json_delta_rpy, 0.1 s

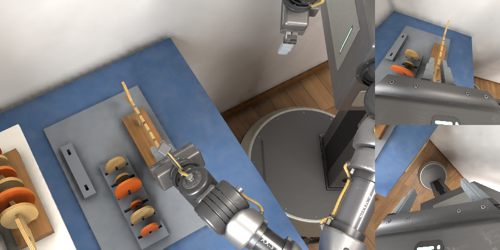R 274 62 388, 1 -23 -97, -9 -97 23, 110. L 548 260 169, 44 -68 -58, -84 -55 1, 17. Base. Camera 495 737 1277, -1 -44 -90, -100 0 1

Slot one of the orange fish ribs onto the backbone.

{"left": {"position": {"x": 3.2, "y": 4.1, "z": -0.4}, "rotation": {"roll": 0.2, "pitch": 1.0, "yaw": 3.4}}}
